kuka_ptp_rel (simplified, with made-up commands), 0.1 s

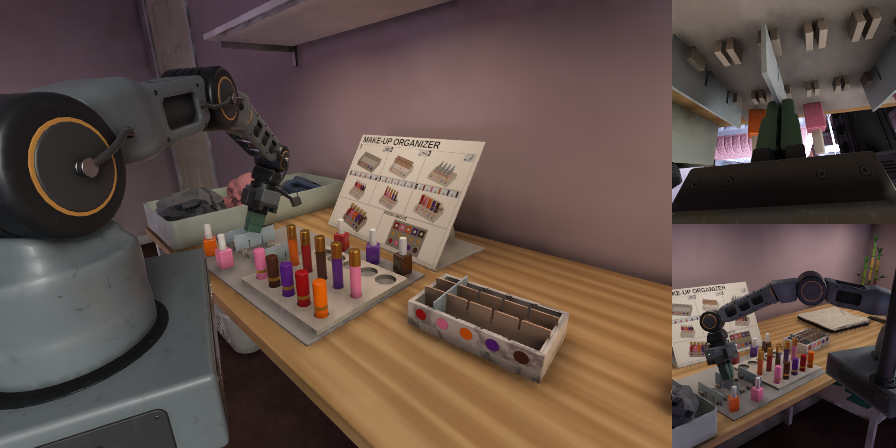R joints -60 74 46 16 80 34, 298 509 69, -40 -14 -91, 34 -94 0, 2. Torso joints 517. Base. Camera 196 -352 358, 34 88 -33, 93 -38 -5

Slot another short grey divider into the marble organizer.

PTP_REL {A1 0.12, A2 -1.88, A3 0.99, A4 -0.07, A5 0.89, A6 0.14}
GRIP(0.0)
